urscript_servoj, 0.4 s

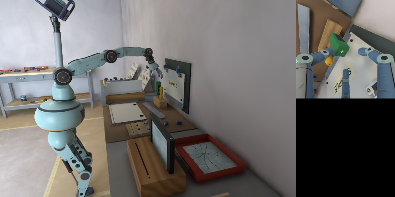R joints -15 62 28 -8 64 20, 771 176 1064, 39 -1 -92, 92 -5 39, 68, tips 0 -41 146, 36 21 146, -36 22 146. Torso joints 315. Base. Camera 253 -1361 1374, 25 92 -30, 96 -27 -2
servoj([-0.2608, 1.0740, 0.4871, -0.1436, 1.1154, 0.3502])
rq_move(134)
set_thumb([0.000, -0.041, 0.146])
set_index([0.036, 0.021, 0.146])
set_middle([-0.036, 0.022, 0.146])
set_torso([0.315])
set_base([0.000, 0.000, 0.0000])

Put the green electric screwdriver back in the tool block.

servoj([-0.2643, 0.8154, 0.8947, -0.1596, 0.9688, 0.3804])
rq_move(133)
set_thumb([0.000, -0.042, 0.146])
set_index([0.037, 0.022, 0.146])
set_middle([-0.036, 0.021, 0.146])
